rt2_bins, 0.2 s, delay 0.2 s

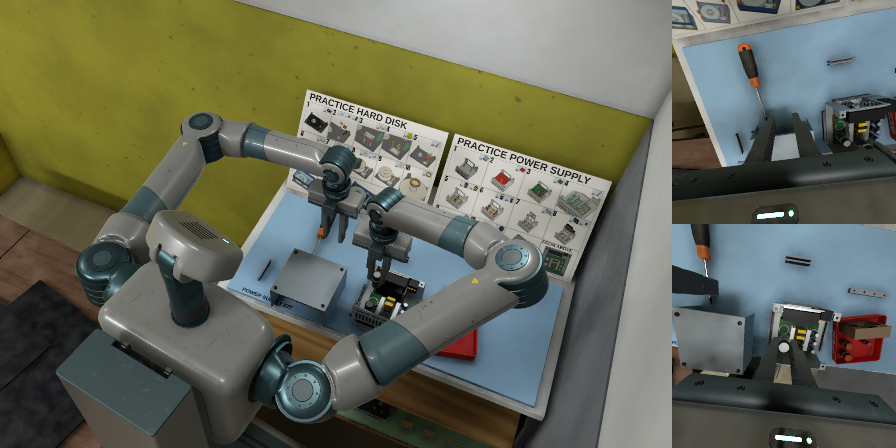R 506 -166 151, 0 0 -100, 13 -99 0, 21. L 566 -8 142, 0 0 -100, 12 -99 0, 32. Base. Camera -365 -507 1496, 55 29 -78, 51 -86 4

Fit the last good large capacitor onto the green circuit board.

0 128 127 108 131 128 128 226 128 128 128 128 128 128 192 128 128 128
